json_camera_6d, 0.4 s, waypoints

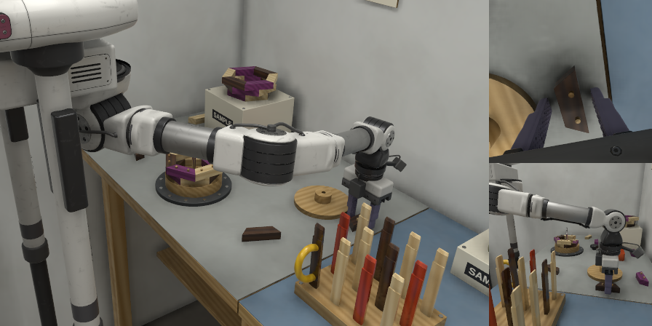R 279 132 1289, -5 88 48, 61 40 -68, 50. Base. Camera 1587, 5 -88 -47
{"arm": {"position": [0.279, 0.132, 1.289], "rotation": [0.790, -0.260, 0.556, 0.612, 0.403, -0.681], "gripper": 0.050}, "base": [0.000, 0.000, 0.000]}

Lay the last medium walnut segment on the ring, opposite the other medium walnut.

{"arm": {"position": [0.279, 0.133, 1.289], "rotation": [0.790, -0.260, 0.555, 0.611, 0.402, -0.682], "gripper": 0.010}, "base": [0.000, 0.000, 0.000]}
